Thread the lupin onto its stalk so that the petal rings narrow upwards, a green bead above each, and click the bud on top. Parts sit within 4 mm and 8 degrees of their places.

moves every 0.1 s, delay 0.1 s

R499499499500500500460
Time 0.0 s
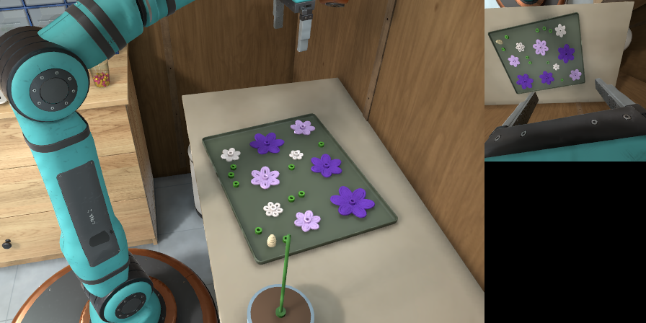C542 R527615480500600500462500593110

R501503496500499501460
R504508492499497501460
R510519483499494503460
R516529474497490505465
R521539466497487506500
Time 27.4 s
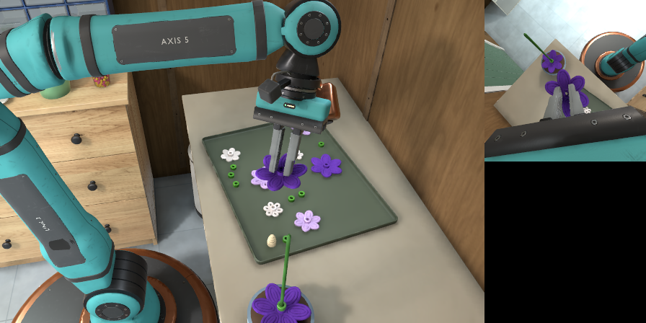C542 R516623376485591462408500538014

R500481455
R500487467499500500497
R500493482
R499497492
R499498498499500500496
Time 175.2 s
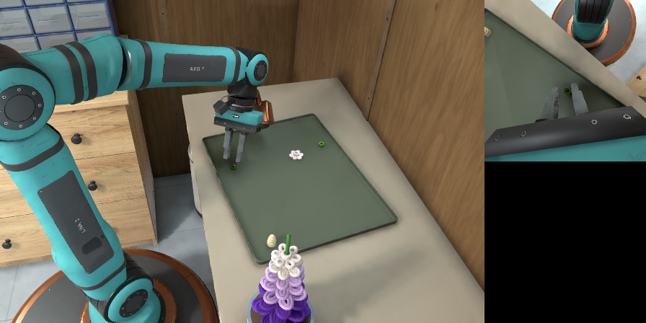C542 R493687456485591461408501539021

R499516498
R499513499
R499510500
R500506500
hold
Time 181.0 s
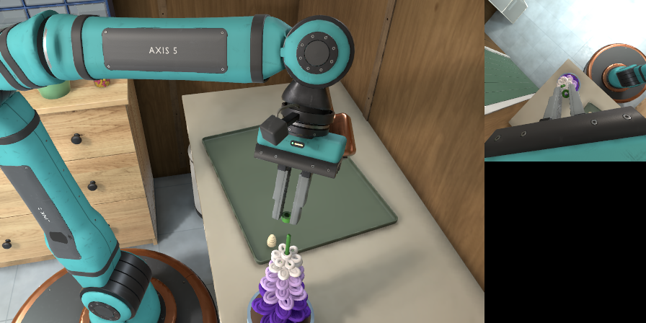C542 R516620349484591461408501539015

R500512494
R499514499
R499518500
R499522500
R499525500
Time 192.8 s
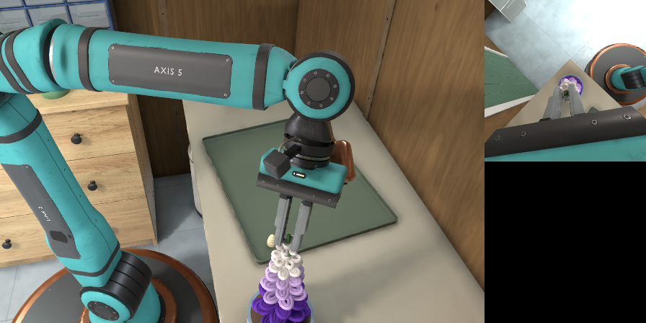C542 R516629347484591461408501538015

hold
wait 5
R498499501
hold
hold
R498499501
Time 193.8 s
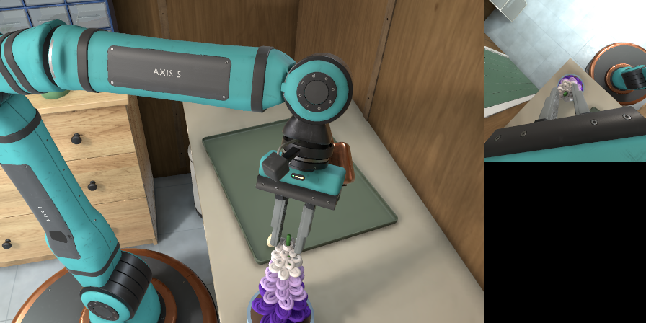C542 R516630347485591461408501538025

hold
hold
R499499500
R499498501500500500507
R498494505
R497489512
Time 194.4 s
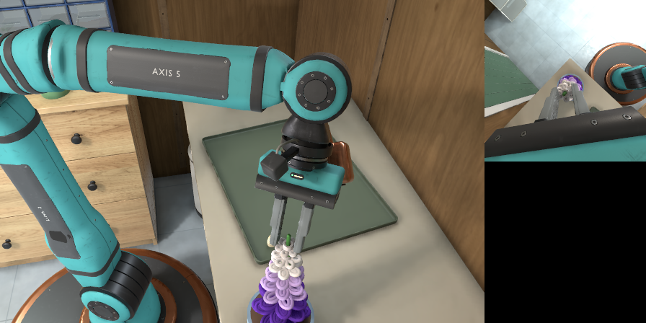C542 R516630347485591461408501538032

R499484526
R503484541
R507489554
R509496561
R512506563
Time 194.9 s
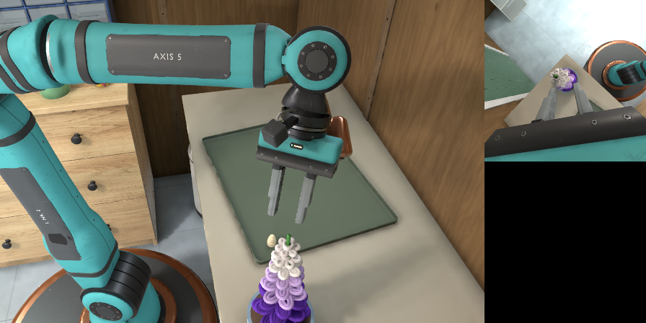C542 R517624362485591460408501538032

R514516562
R516524559
R517529558501500500497
R517532557501500500496
R517533557
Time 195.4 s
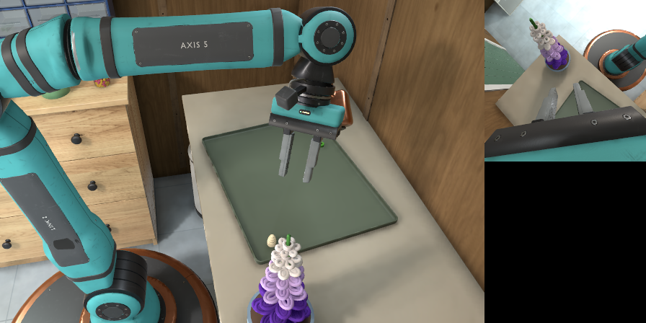C542 R524632387485590460408501538028

R517533557501500500497
R518532557
R518533557
R518533556
R517533556
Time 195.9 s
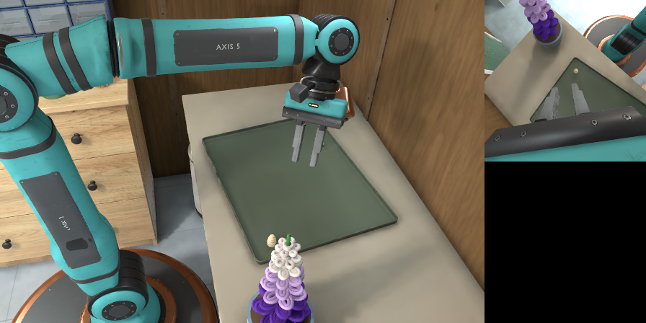C542 R532646411485590460407501538025

R517533556
R518533557
R518532557
R518532557
R518532556
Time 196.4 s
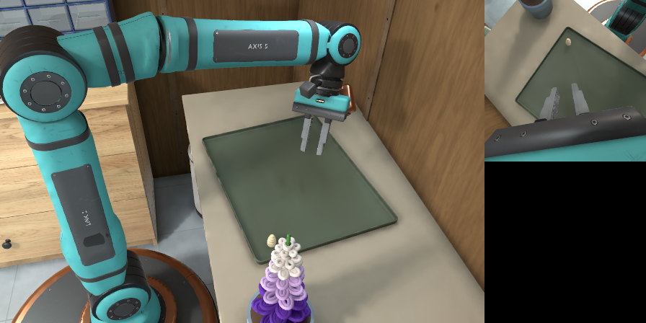C542 R539660435485590460407501538025

R518533556
R518533556
R518533556
R517531555
R517530554
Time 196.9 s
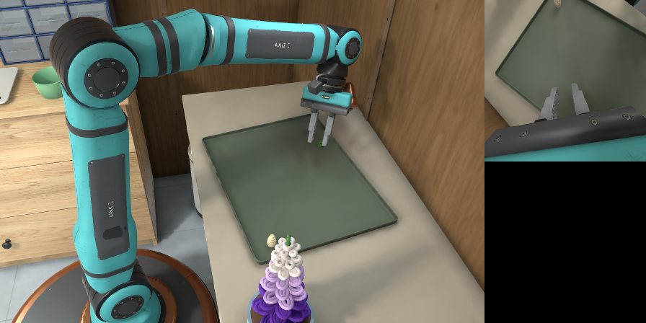C542 R547674460485590460408501538025

R515528550
R512522540
R508516527
R504508514
hold
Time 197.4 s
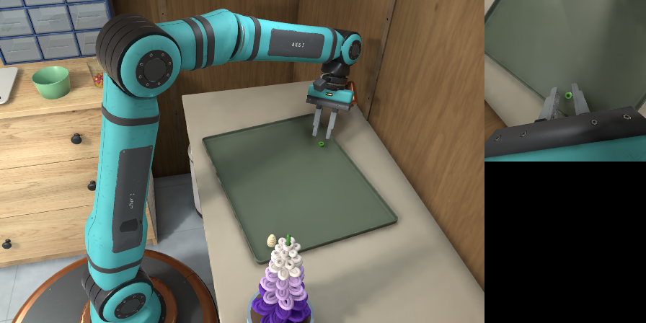C542 R553685478485591460408501538025

hold
R500499499
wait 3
R500498499
R500498498
hold
hold
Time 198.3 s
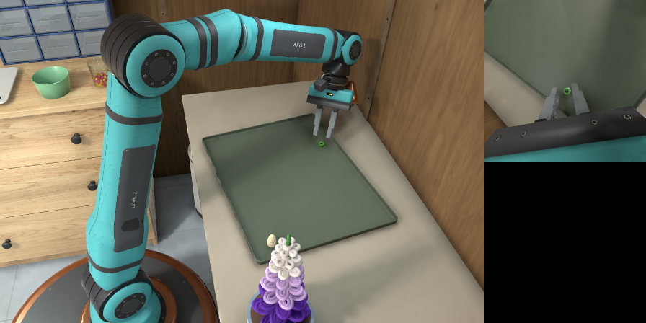C542 R553685478485591461408501538025

hold
R500505499500500500497
R500511499500500500496
R500516499
R499516498
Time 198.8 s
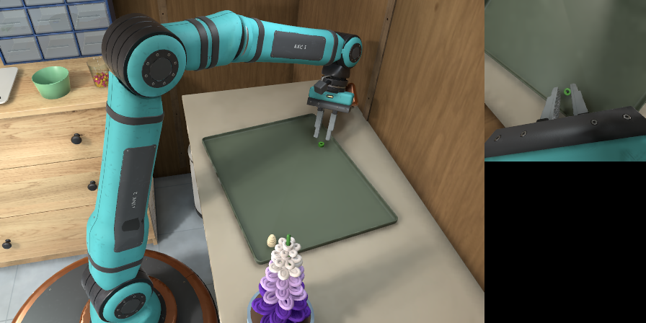C542 R554688478485591461408501538021

R499514499
R499510499
R499506499
R499502499
hold
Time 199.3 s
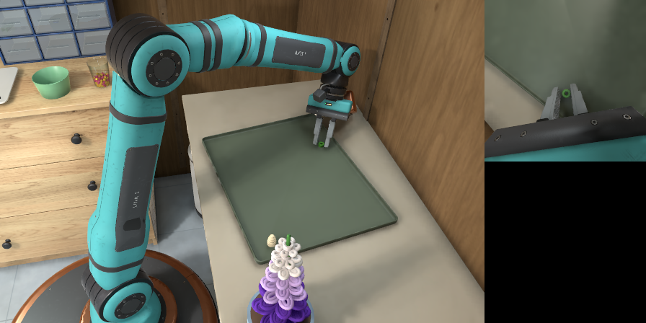C542 R553693478485591461408501538021

R500499499500500500497
R500499499500500500496
hold
R499498499500500500497
hold
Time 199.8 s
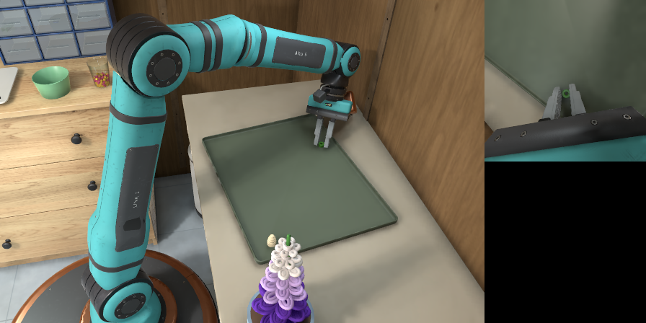C542 R553693478485591461408501538016

hold
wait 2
R500489499500500500496
R499479498500500500509
R497465491
R494458481
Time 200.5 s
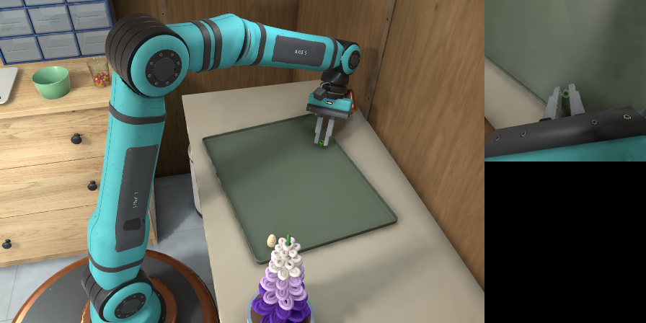C542 R553689478485590460408501538016

R490457466
R487462454
R485467445
R484468443
R483469442
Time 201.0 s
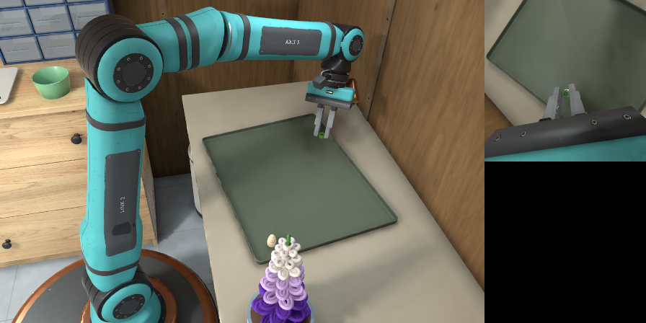C542 R549673462485591461408501538016

R483469443
R483469442
R483469442
R483468442
R483468443
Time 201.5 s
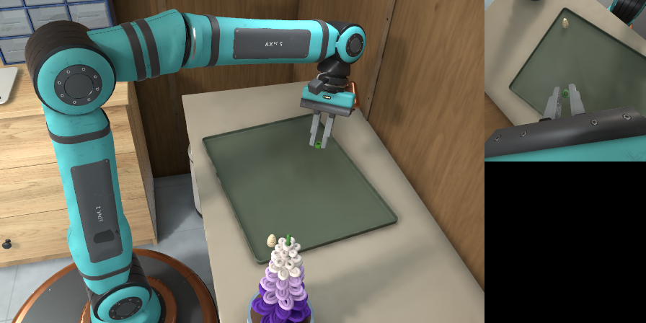C542 R542660437485591461408501538016

R483469443
R483469442
R483469442
R483468442
R484468443
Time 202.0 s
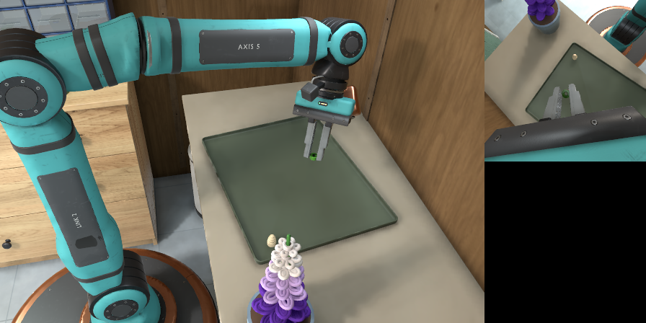C542 R535647413484591461408501538016

R483468443
R483469443
R483469443
R484469442
R484469442
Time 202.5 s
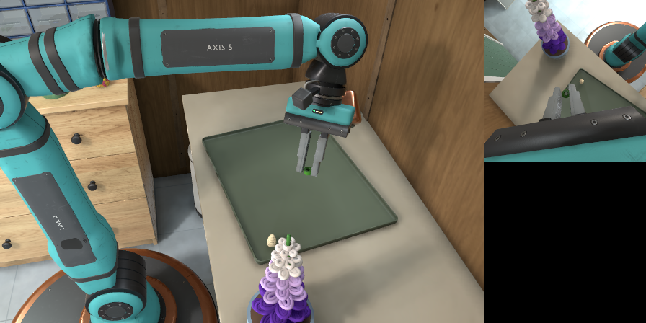C542 R528635388485591461408501538016

R483469442
R483470442
R483472443
R484476447
R488481457
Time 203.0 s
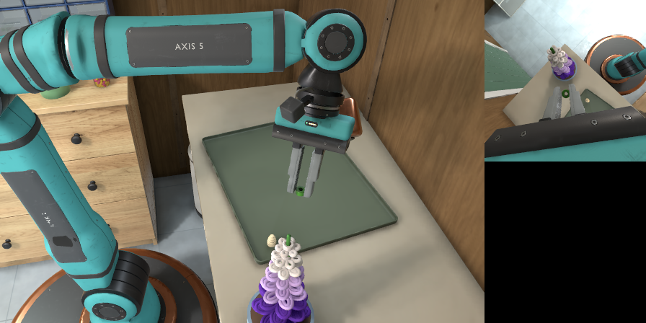C542 R521622364485591461408501538016

R491488469
R496493483
hold
R499498498
hold
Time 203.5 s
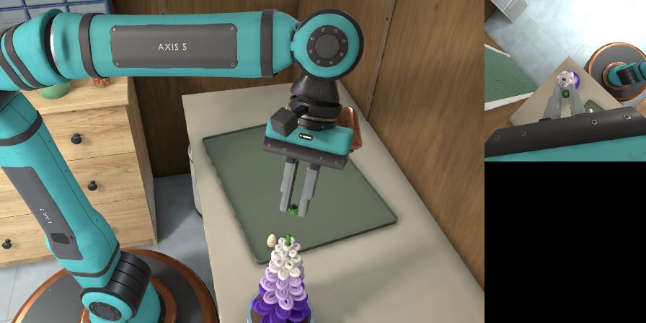C542 R518618354484591460408501538016

hold
hold
hold
R498499501
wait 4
R496501491
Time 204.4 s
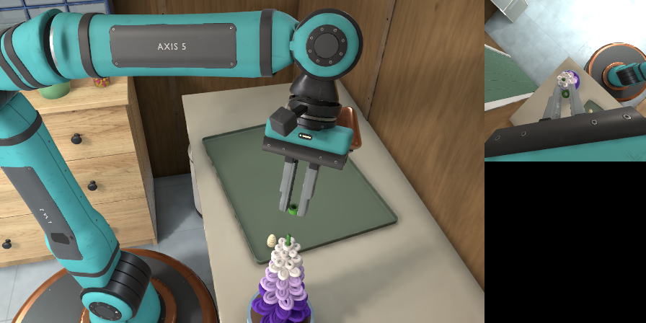C542 R518618354484591460408501538016

R494503483
R493506479
R494509482
R495511489
R497512495
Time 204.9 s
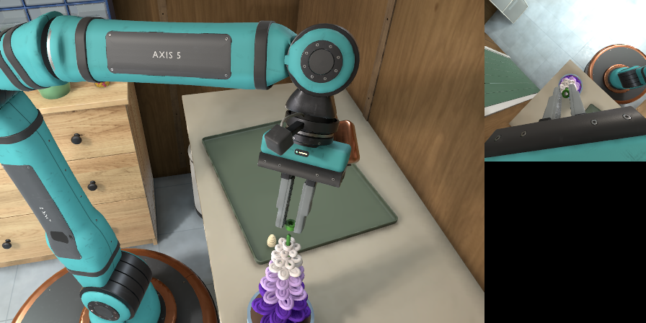C542 R516621347484591461408501538016

R498511499
R499510500
R499508500
R499507500
R499506500
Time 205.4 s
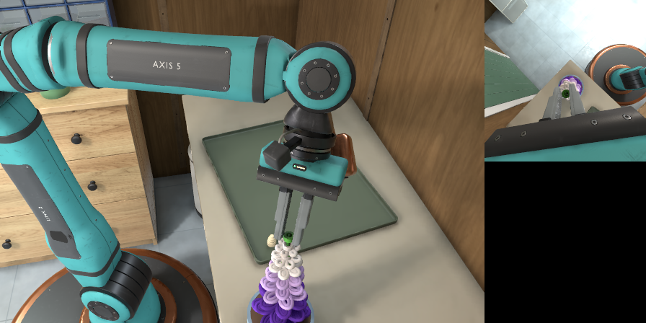C542 R516626347484591460408501538016

R499505500
R498504500
R498502501500500499510
R499500501500500499509
R499499500
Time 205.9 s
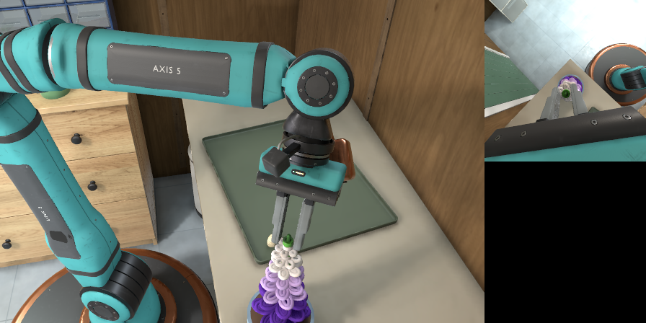C542 R516628347485591460408501538025

hold
hold
hold
R498494505500500500507
R497489512
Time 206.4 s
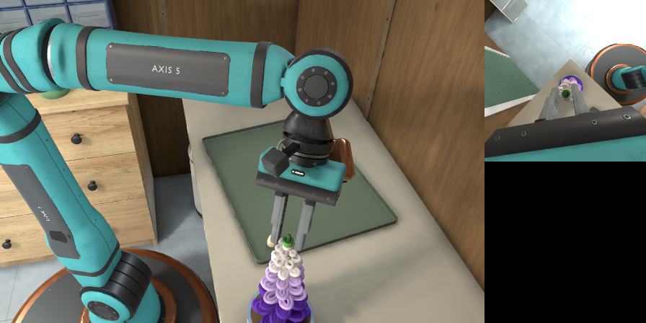C542 R516628347485591460408501538032

R499485525
R501485538
R504490548501500500500
R504499553503500499500
R503516550505500498500
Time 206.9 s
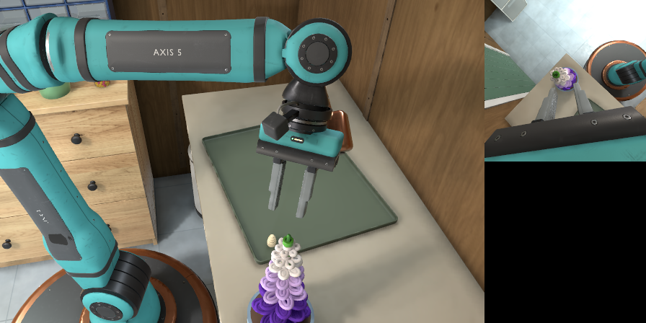C542 R517623362485591461408501538032

R501531544508500497500
R499545536510500497500
R498553530511500496500
R497558527512500496500
R497559526512500496500
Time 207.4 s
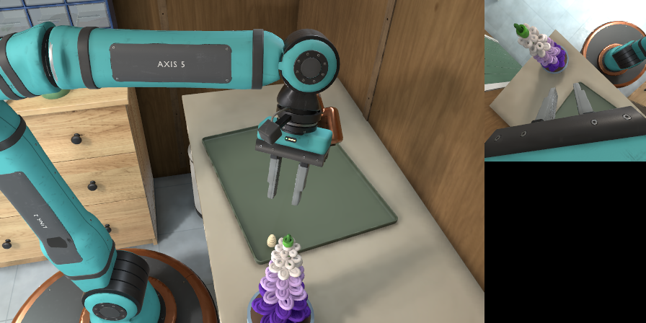C542 R517641378490596473408501538032

R497559527512500496500
R497559527512500495500
R497559527512500495500
R497558526512500495500
R497554524511500496500
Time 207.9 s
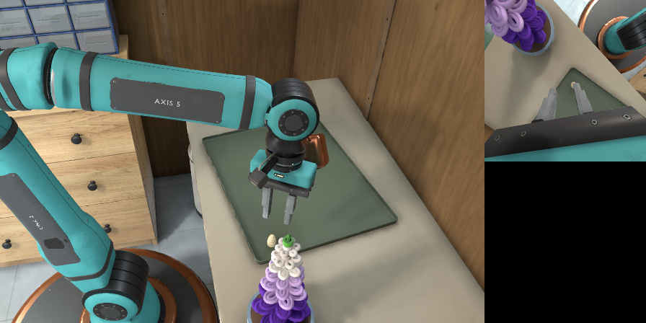C542 R516667390496599489408500538032

R498548522510500496500
R498536517508500497500
R498525511506500497500
R498513506
hold
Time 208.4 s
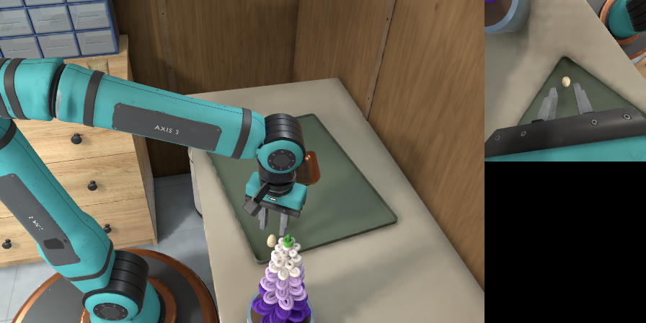C542 R516682396500600500408500538032

hold
hold
R499506499500500500497
R499513499
R499520499
R499522500
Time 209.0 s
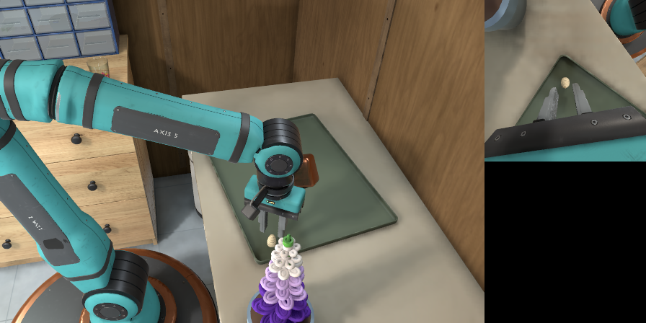C542 R516686396500600500408500538029

R499521500
R499518500
R499511500
hold
hold
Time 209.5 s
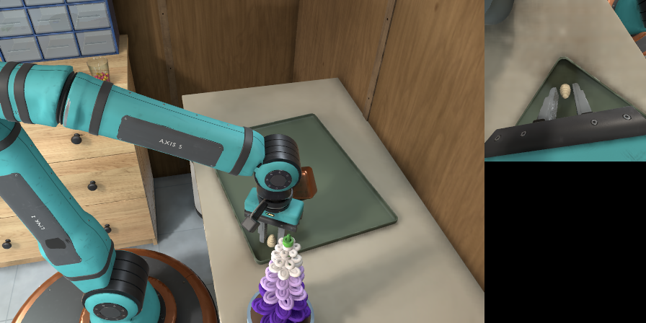C542 R515693397500600500408500538029

R499499499500500500492
hold
R500499500500500500492
hold
R500499500500500500492
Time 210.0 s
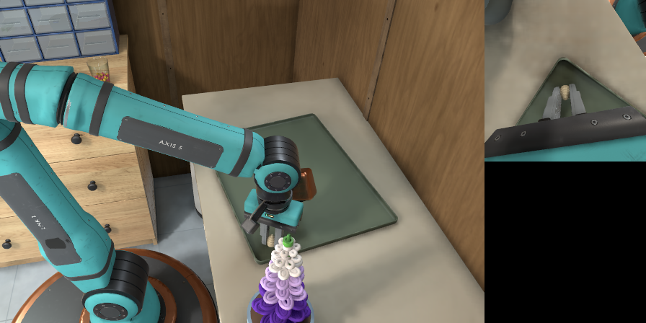C542 R515694396500600500408500538017

hold
hold
hold
R499489500
R499477499
R499460494
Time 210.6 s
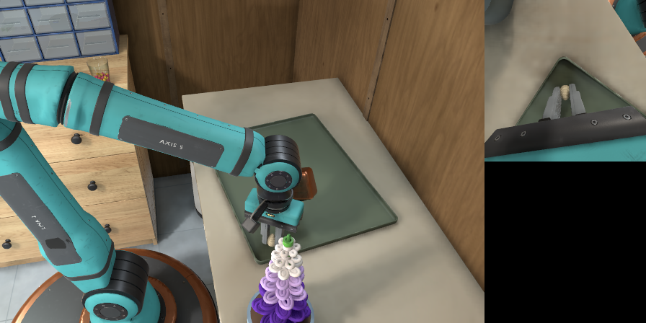C542 R516691396500600500408500538017

R499448488
R500441479
R501438472
R501439467
R501439465
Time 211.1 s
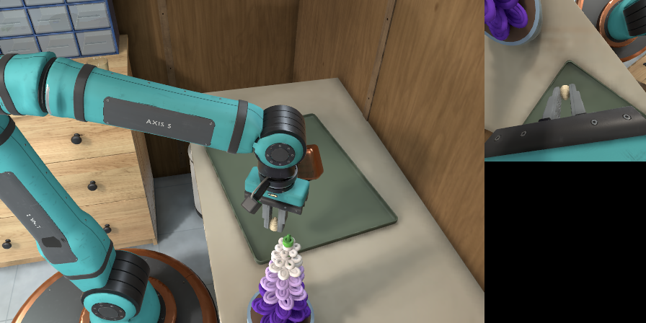C542 R516667388500600501408500538017

R500439465
R500439465
R501439465
R501440464
R501441462
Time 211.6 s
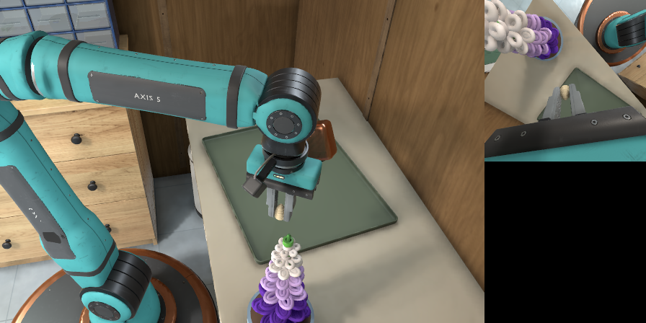C542 R517641373500600501408500538017

R501443460
R501449456
R502457454
R501470459
R501481468
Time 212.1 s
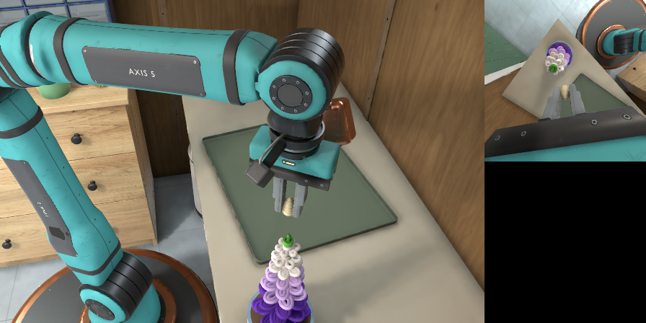C542 R518621355500600501408500538017

R499491482
R499496492
R499499498
hold
hold
hold
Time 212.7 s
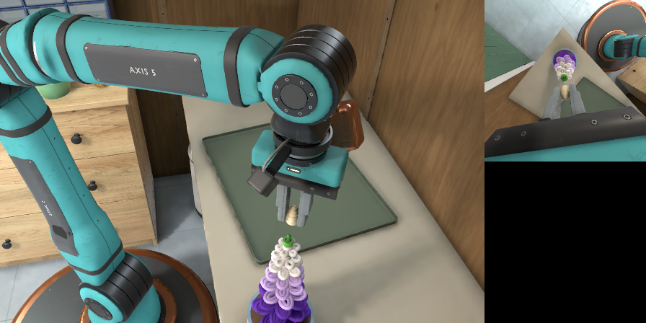C542 R518619351500600500408500538017

R497503495
R495508491
R495512491
R496512495
R498511498
R499511500
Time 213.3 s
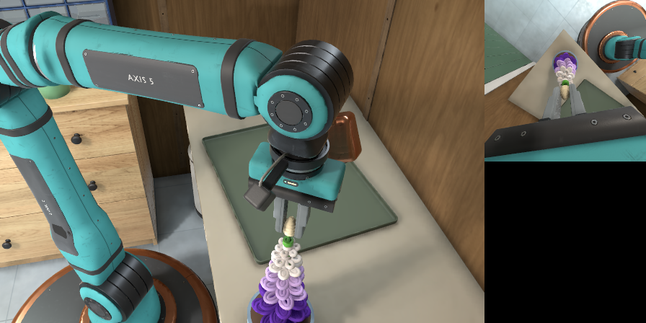C542 R517623348500600500408500538017

R499510500
R499508500
R499507500
R499508500
R499509500
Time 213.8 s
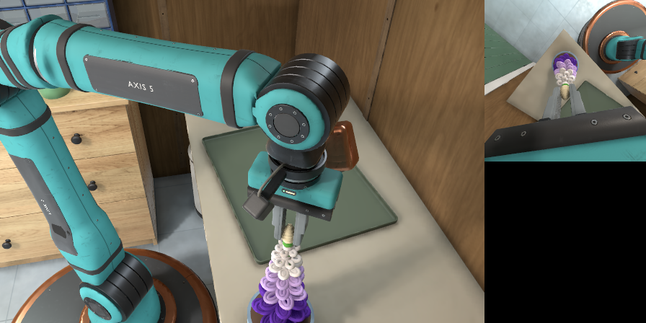C542 R516626348500600500408500538017

hold
hold
R499503500
R499499500
R499498500
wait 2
R499499500500500500523
R499497500
R499488500
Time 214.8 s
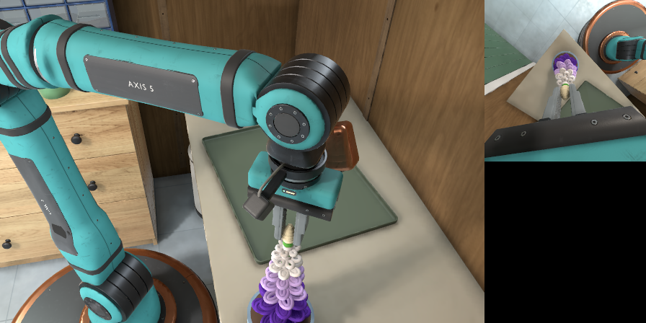C542 R517626348500600500408500538032

R499477500
R499463501
R500454505
R501454516
R502460530
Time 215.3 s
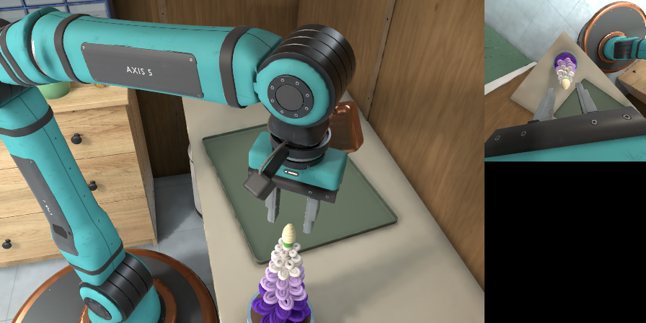C542 R517613349500600500408500538040

R504469545
R505475553
R505482547
R503488536501500500500
R502494519
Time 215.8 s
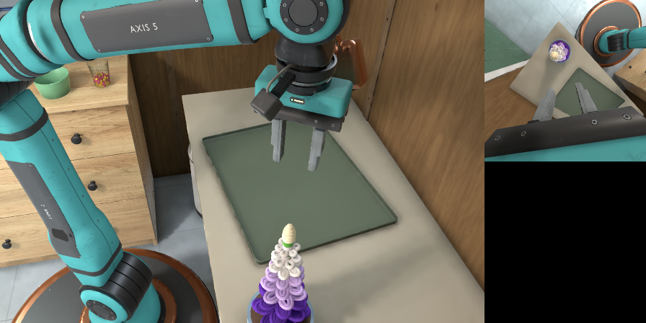C542 R519602367500600499408500538040

R500497509
hold
hold
hold
hold
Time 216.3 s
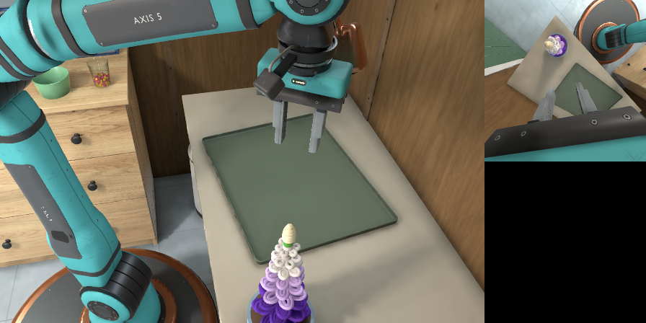C542 R520601370500600500408500538040

hold
hold
hold
hold
hold
